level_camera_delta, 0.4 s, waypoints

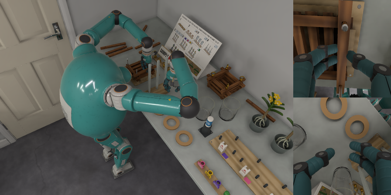R 159 973 851, 0 100 -1, -97 0 22, 25, tips 0 -22 146, 12 21 147, -12 20 146. L 7 1104 1149, -1 100 2, 53 3 -85, 12, tips 0 15 145, 12 -14 146, -12 -14 146. Base. Camera 1178, 1 78 63, 100 -1 0

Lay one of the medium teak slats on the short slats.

R500500500500500500499t500501500i500500500m500500500 L500509500500500500488t500487495i500511496m500511496
